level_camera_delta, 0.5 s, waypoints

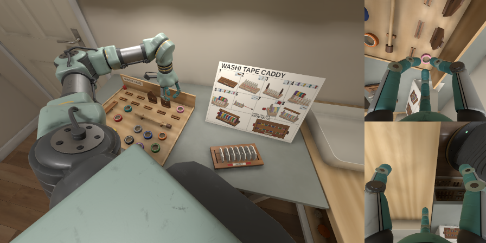R 536 442 -178, 0 100 0, -75 0 66, 142, tips 0 -82 147, 71 41 147, -71 41 147. L -61 466 532, 5 100 6, -46 -3 89, 22, tips 0 20 147, 16 -10 147, -17 -10 147. Base. Head 42 52. Camera 593, 0 78 62, 100 0 0

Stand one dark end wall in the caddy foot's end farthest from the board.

R500500500 L464505542500483501501t500500500i500500500m499499500 B500500500 E499500
